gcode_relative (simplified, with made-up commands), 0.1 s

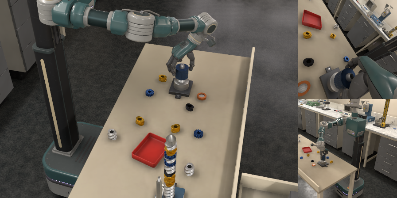R 524 23 883, 2 1 -100, -81 -59 -2, 64, tips 15 7 124, 23 86 126, 6 86 125, -10 40 66, -22 39 60. Base. Camera 852 -1352 1919, -25 72 -65, 95 32 -1

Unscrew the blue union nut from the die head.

G91 G1 X-0.2 Y0.4 Z-0.3 A0.2 B0.2 C-11.4 S63.6
